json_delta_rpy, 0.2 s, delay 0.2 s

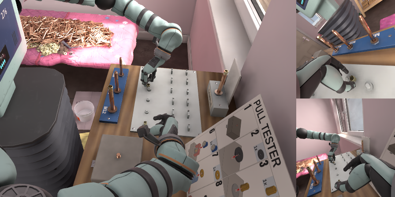R 445 -133 171, -53 62 -57, 76 65 0, 21, tips 13 16 105, 12 62 105, 5 37 62. L 472 185 29, 0 0 -100, 76 65 0, 14, tips 13 -20 104, 13 -59 106, 5 -36 62. Base. Camera 387 -512 668, 8 68 -72, 100 -8 4

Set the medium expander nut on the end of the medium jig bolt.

{"left": {"position": {"x": 0.1, "y": -0.2, "z": -2.6}, "grip": 0.17}}
